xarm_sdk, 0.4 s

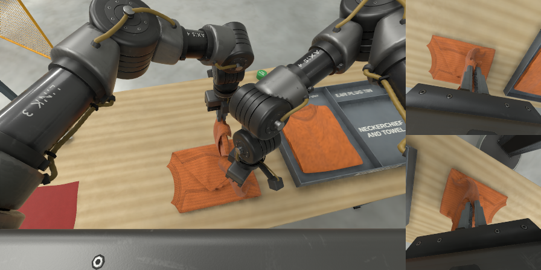R 327 -109 237, 1 0 -100, -78 62 0, 7. L 541 -65 238, 0 0 -100, 21 -98 0, 7. Base. Head 0 58. Camera 119 0 796, 53 0 -85, 0 -100 0
right.set_servo_cartesian([326.8, -109.4, 236.9, -179.8, 0.3, -128.5])
right.set_gripper_position(57)
left.set_servo_cartesian([541.2, -65.4, 237.9, -179.8, -0.1, 12.0])
left.set_gripper_position(52)
base.move(0.0, 0.0, 0.0)
head.move(-0.1, 58.0)

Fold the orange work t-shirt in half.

right.set_servo_cartesian([325.0, -103.5, 231.8, -179.8, 0.3, -128.4])
right.set_gripper_position(52)
left.set_servo_cartesian([540.3, -59.5, 232.7, -179.8, -0.1, 12.0])
left.set_gripper_position(48)
